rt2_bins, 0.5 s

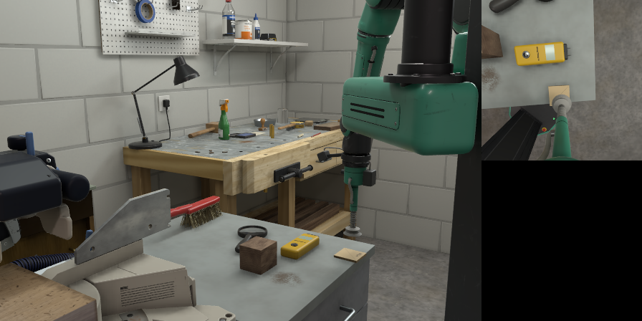R 485 25 857, 0 1 -100, 70 -71 -1, 40. Camera -569 476 1272, 97 -16 -20, -16 -99 -1

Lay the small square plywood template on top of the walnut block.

0 128 127 126 128 128 128 0
